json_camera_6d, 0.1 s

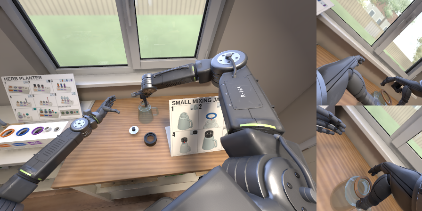R -87 -25 651, 0 74 68, -38 -63 68, 75, tips 12 -3 104, 20 85 105, 6 85 105, -8 34 55, -18 33 50. L -222 -11 589, 90 -24 37, 44 61 -66, 81, tips 13 31 89, 18 -110 90, 4 -111 91, -10 -111 88, -25 -104 72. Base. Head -29 43. Camera 1375, 0 -74 -68
{"right": {"position": [-0.087, -0.025, 0.651], "rotation": [-0.926, 0.258, -0.276, -0.377, -0.627, 0.682], "gripper": 0.075, "thumb": [0.012, -0.003, 0.104], "index": [0.020, 0.085, 0.105], "middle": [0.006, 0.085, 0.105], "ring": [-0.008, 0.034, 0.055], "little": [-0.018, 0.033, 0.050]}, "left": {"position": [-0.222, -0.011, 0.589], "rotation": [0.063, -0.754, -0.654, 0.436, 0.610, -0.661], "gripper": 0.081, "thumb": [0.013, 0.031, 0.089], "index": [0.018, -0.110, 0.090], "middle": [0.004, -0.111, 0.091], "ring": [-0.010, -0.111, 0.088], "little": [-0.025, -0.104, 0.072]}, "base": [0.000, 0.000, 0.000], "head": [-0.513, 0.742]}

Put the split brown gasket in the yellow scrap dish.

{"right": {"position": [-0.088, -0.017, 0.657], "rotation": [-0.926, 0.258, -0.276, -0.377, -0.626, 0.682], "gripper": 0.056, "thumb": [0.012, 0.004, 0.105], "index": [0.020, 0.073, 0.105], "middle": [0.006, 0.072, 0.106], "ring": [-0.009, 0.034, 0.054], "little": [-0.017, 0.033, 0.050]}, "left": {"position": [-0.222, -0.011, 0.589], "rotation": [0.063, -0.754, -0.654, 0.436, 0.610, -0.661], "gripper": 0.080, "thumb": [0.012, 0.031, 0.089], "index": [0.018, -0.110, 0.090], "middle": [0.004, -0.111, 0.090], "ring": [-0.010, -0.111, 0.087], "little": [-0.026, -0.105, 0.069]}, "base": [0.000, 0.000, 0.000], "head": [-0.510, 0.741]}
